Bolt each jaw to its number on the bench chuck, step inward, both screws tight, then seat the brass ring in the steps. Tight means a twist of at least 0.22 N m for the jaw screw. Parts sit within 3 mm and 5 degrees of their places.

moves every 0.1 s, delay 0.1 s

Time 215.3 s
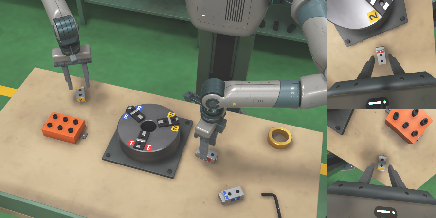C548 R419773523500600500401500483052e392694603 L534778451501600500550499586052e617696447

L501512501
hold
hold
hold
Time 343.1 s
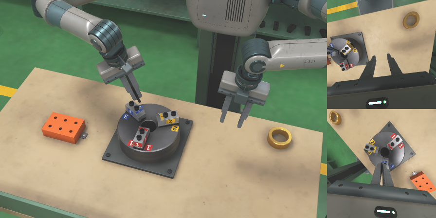C548 R475739478521597508412522458008e405686536 L550739448491600503595509470042e641666453

R484513521490474516500
R490517513494484510500
R495519507497492505500 L502500500
R499515504499497502500
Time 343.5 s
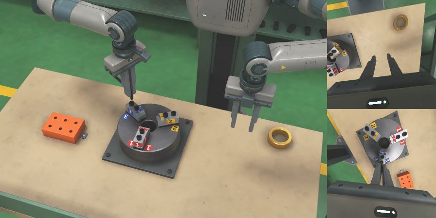C548 R470744485501600500425501433008e404685538 L557741446500600500595500470042e641665454

R501509502
hold
hold
hold
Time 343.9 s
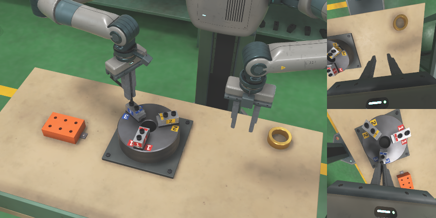C548 R470748485500600500426500432008e404687538 L557741446500600500595500470042e641665454

hold
hold
R500498501 L500499501
R499498501
hold
R500499501 L500499501
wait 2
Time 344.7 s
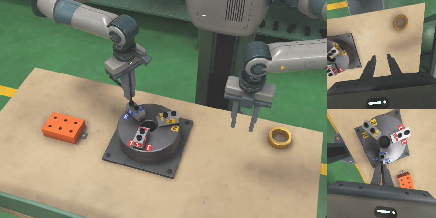C548 R470748485500600500426500432008e404687539 L556741446500600500595500470042e641665454

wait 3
R501500501
R501501501
R501502501
R501503501
hold
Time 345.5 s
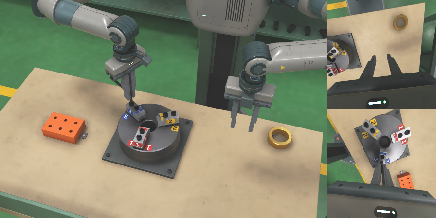C548 R470748485500600500426500432008e404687539 L556741446500600500595500470042e641665454

R500502501
R501501501500502500500
R501501501500504500500
R501500501500505500500
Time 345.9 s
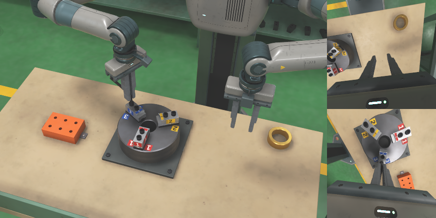C548 R470749486500600500426500433008e404688539 L556741446500600500595500470042e641665454

R501499501500506500500
R501499501500506500500
R501499501500506500500
R501499501500506500500
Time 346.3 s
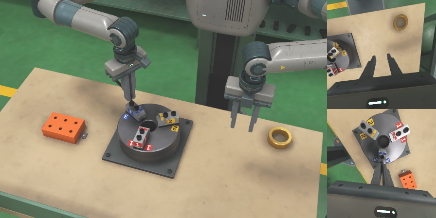C548 R470749486500600500421500438008e404688539 L556741446500600500595500470042e641665454

R501500501500506500500
R501500501500507500500
R501500501500508500500
R501500501500509500500
